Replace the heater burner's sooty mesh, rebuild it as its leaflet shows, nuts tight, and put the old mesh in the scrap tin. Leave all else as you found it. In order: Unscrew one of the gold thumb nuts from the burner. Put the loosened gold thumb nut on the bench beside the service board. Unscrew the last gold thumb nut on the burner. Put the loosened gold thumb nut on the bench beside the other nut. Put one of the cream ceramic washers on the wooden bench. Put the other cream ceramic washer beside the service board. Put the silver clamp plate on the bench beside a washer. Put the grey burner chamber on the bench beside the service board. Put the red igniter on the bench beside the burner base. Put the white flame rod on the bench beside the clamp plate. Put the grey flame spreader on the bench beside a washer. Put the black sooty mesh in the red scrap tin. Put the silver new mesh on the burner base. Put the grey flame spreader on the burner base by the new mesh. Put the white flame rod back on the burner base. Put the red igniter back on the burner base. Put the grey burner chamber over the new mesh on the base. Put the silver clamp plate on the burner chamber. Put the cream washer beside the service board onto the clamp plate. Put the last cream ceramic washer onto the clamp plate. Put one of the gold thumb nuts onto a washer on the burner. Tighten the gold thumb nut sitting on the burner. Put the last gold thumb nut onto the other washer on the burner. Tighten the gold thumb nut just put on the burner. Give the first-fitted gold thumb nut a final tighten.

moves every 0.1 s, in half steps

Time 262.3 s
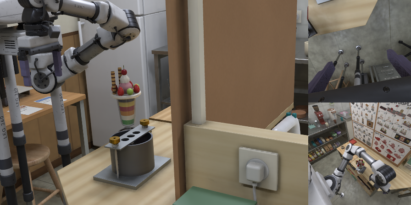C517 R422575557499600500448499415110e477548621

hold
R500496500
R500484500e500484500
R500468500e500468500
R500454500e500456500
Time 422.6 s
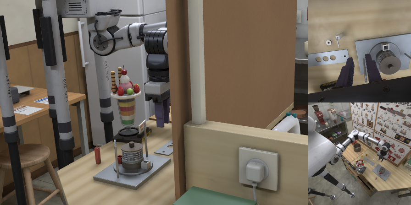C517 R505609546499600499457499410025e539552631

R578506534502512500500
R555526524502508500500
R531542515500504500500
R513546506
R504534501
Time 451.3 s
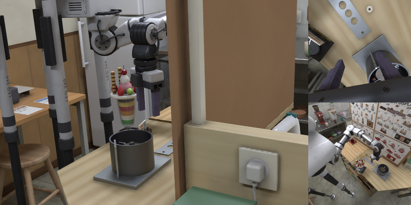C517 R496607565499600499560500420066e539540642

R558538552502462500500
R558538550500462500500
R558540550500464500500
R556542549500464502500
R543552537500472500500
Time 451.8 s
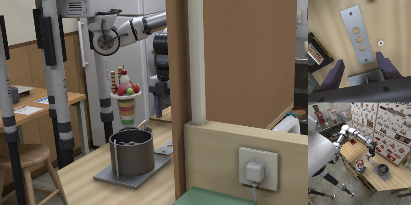C517 R511617577498600499583501444066e543543659

R527558526500482500500
R512558512
R505548503
R500528500
hold
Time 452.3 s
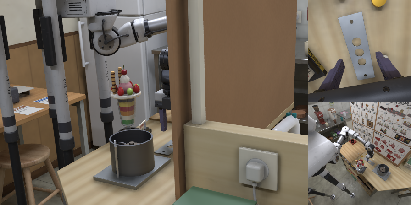C517 R513629580498600499586501449066e545548662

hold
hold
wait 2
R500516500502498500500
R500530498
R500540498e504528491
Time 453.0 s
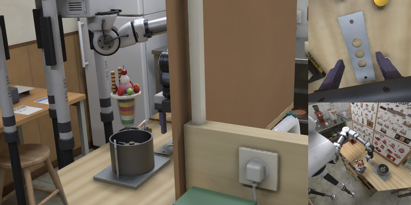C517 R513632579499600500586501449066e545550661

R500538500
R500532500
R500524500
R500514500
hold
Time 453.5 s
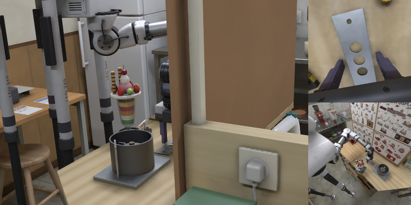C517 R513639579499600500586501449066e545554659

hold
R500500500500500500460
R500500500500500500460
R500500500500500500460
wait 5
R500500500500500500460
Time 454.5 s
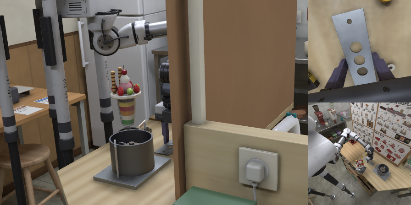C517 R513639579499600500586501449052e545554659

R500502500500500500490
R500498500500500500490
R500480500500500500490
R500458498
R495432493
R492416487
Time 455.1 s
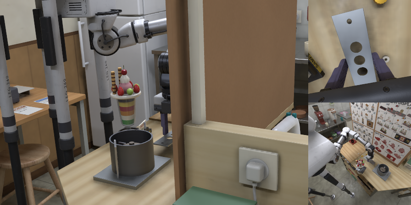C517 R513631579499600499586501449052e545550660

R486406478
R480404469
R472406460
R467412453
R461424444
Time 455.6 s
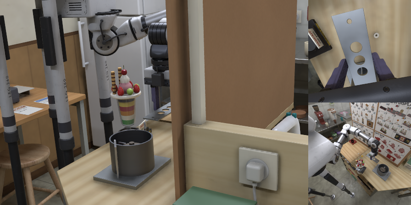C517 R507607571499600500586501449052e541539653

R456434437
R448444428e479496420
R445450425e480516412
R445454423
R445454423
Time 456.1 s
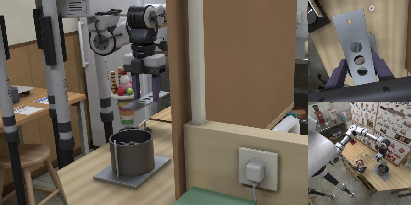C517 R493592550499600500586501449052e535537632

R445456425
R448464428
R461494444
R473524462498498500500
R488542482
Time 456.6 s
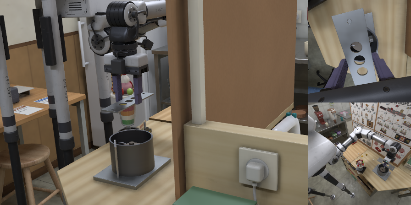C517 R482590536498600500586501450052e525536616

R497542494
R500526500
hold
hold
hold
R500516500
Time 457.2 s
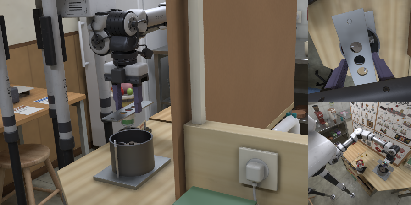C517 R482594536498600499587501450052e526538615

R500534500
R500546500
R500546500
R500542500
R498534500
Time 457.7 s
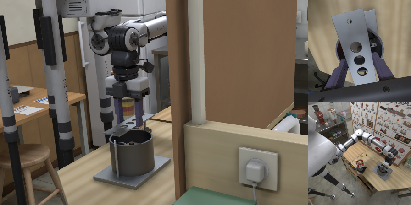C517 R482605535498600499587501450052e527543614

R500526500
R500520500
R500510500
hold
hold
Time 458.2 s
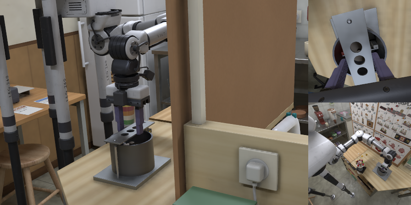C517 R482610535498600499587501450052e527546614

R500506500
R500514500
R500518500500502498500
R500518500500502498515
R498510500500500500500
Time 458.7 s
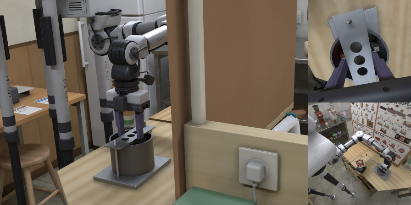C517 R482613535499600499586500449052e527547613

hold
hold
hold
hold
R500498500
R500482500
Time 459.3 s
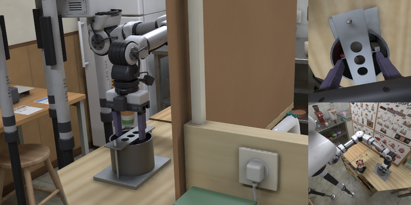C517 R482613535499600499586501450067e527547613

R503462504500500500464
R514448520500496500500
R526448540500492500500
R540462564500490500500
R552480582500488500500
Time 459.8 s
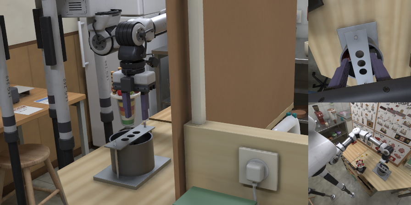C517 R488602545499600499589500454037e531541622

R556488591500484500500
R556488591502484502500
R556488591502484502500
R556490591502486500500
R556492593500486500500
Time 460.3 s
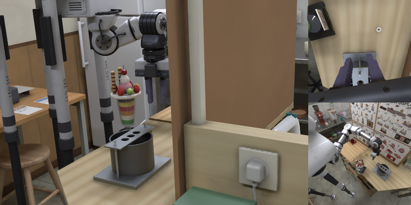C517 R503599569499600499594500467031e540537648

R557496591500484500500
R558506591502484502500
R555516589502484502500
R553526588502486500500
R553534588502486500500e492522601
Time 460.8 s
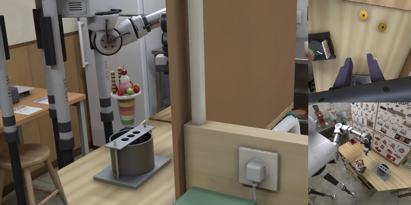C517 R516602590499600499598501479031e541538677

R552538586502486500500e488526600
R552538586500486500500e481530597
R552538586500486500500e474526592
R551538586502486500500
R550538584502486500500
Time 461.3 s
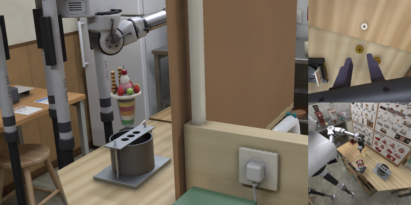C517 R531613615499600499600501493031e536545702

R547542577502486500500
R534552555500490500500
R520558533
R508556513500498500500
R503548504
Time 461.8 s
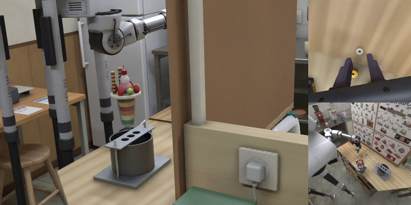C517 R537626625499600499600501499031e531552714

R500528500
hold
hold
hold
R500500500
R500510500
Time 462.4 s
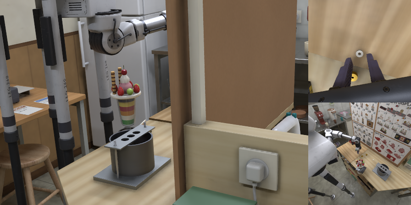C517 R537629625499600499600501499031e532554714

R500528500
R500540500
R500538500
R498526500
hold
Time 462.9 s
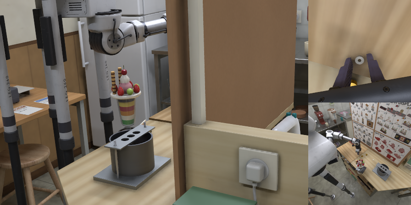C517 R537637625499600499600501500031e533558713

hold
hold
R500500500500500500482
hold
hold
hold
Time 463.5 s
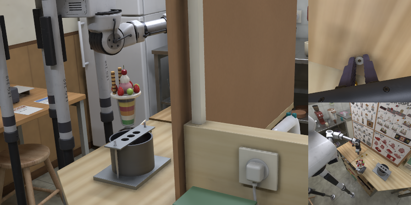C517 R537637625499600499600501500017e533558713

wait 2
R500488500500500500495
R500466500
R494444489500498500500
R482430469500496500500
R470426447502494500500
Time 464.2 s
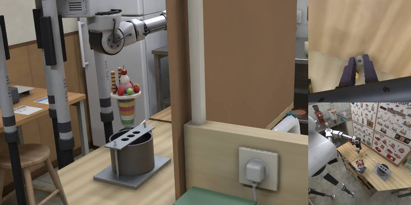C517 R535627622499600499600501501016e533552711

R459430430502490500500
R453434421500488500500
R451436420498490500500
R451438420498490500500
R448442418500488500500
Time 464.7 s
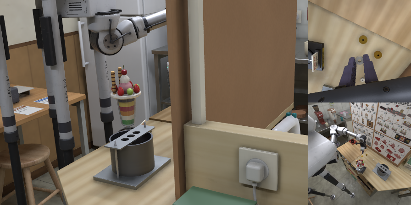C517 R523609603499600499600501510016e539542691

R448446414500488502500
R447452410500488500500
R445458411500488500500e505480395
R443462409498488500500e506508389
R442468407498488500500e502514390
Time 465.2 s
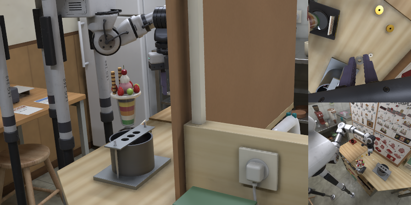C517 R509597580499600500598501521016e541536664

R444476407500488500500
R442478405500488500500
R442478405498486500500
R448492418498488500500
R462520440498492500500
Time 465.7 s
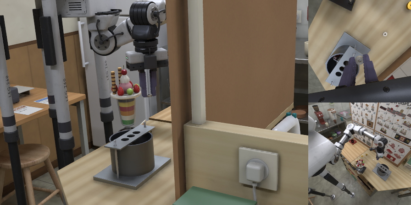C517 R494591556499600500595501532016e536534637

R477542464
R491550485500498500500
R499540496
R500520500
hold
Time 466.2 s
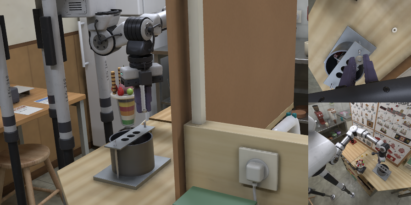C517 R492601551499600500594501534016e535538631

hold
hold
R502516502
R502532502498500498500
R500538500
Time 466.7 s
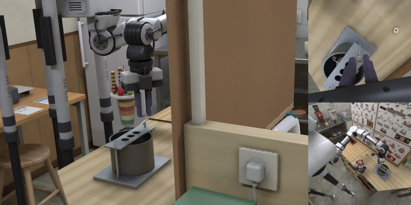C517 R492605552499600499594501534016e535539631

R500530500
R500524500
R500518500
R500512500
hold
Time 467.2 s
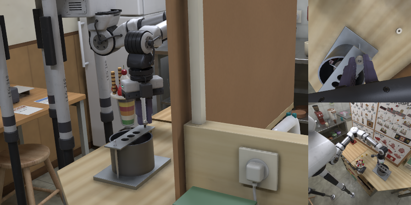C517 R492610552499600499594501534016e536542630

hold
hold
R500504500
R500510500
R500514500
R500514500500500500514
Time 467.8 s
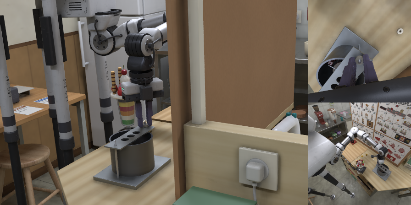C517 R492612552499600499594501534016e536543630

hold
hold
hold
R500502500
hold
R500498500
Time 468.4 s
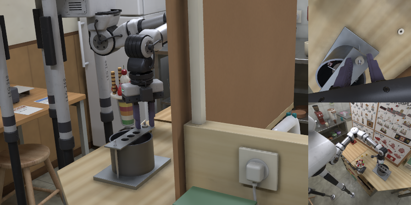C517 R492612552499600499594501534030e536543630

R500482500
R502464502
R518458509500492500500
R538464517500482500500
R558488526500472502500
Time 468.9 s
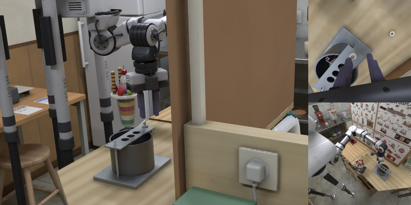C517 R497604554499600499591501541030e536539634

R569512530500466502500
R573538533502464500500
R573554533502464500500
R574562535500464500500
R571564534500466500500
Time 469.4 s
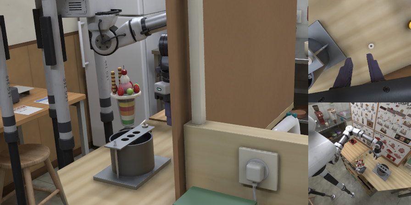C517 R516616563499600499573502568030e541543647

R554564527500472500500
R535562516500482500500
R518556507
R507544503500498498500
R500526500
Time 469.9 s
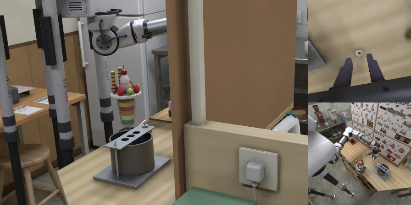C517 R522630566499600499565501576030e544549651

hold
R500500498500500500500
hold
R500502500
R498518500
R498536500
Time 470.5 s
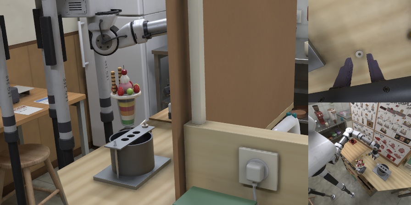C517 R522632565499600499565501576030e544550650

R500540500
R500532500
R500518500
hold
hold
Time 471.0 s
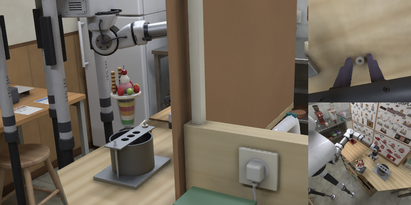C517 R522639565499600499565501576030e544554649

R500500500500500500482
hold
hold
hold
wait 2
R500496500
